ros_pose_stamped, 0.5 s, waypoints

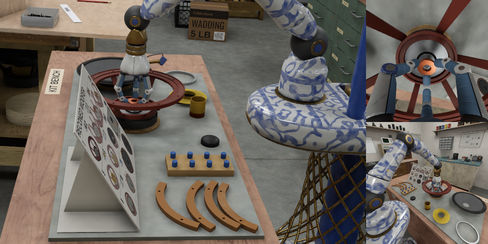R 578 -5 90, 0 0 -100, 16 99 0, 36, tips 0 -26 146, 22 13 146, -22 12 146. Base. Camera 660 1609 796, -13 -89 -43, -99 11 7
pose: {position: {x: 0.5783, y: -0.0048, z: 0.0895}, orientation: {x: -0.082, y: -0.997, z: -0.001, w: 0.000}}
gripper: {position: 0.0356}
thumb: {thumb_x: 0.0000, thumb_y: -0.0261, thumb_z: 0.1462}
index: {index_x: 0.0224, index_y: 0.0125, index_z: 0.1460}
middle: {middle_x: -0.0224, middle_y: 0.0123, middle_z: 0.1459}
base: {forward: 0.0000, left: 0.0000, turn_left: 0.000}

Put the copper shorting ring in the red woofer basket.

pose: {position: {x: 0.5786, y: -0.0048, z: 0.0779}, orientation: {x: -0.082, y: -0.997, z: -0.001, w: 0.000}}
gripper: {position: 0.0210}
thumb: {thumb_x: 0.0000, thumb_y: -0.0179, thumb_z: 0.1433}
index: {index_x: 0.0132, index_y: 0.0060, index_z: 0.1420}
middle: {middle_x: -0.0131, middle_y: 0.0059, middle_z: 0.1419}
base: {forward: -0.0001, left: 0.0000, turn_left: 0.000}
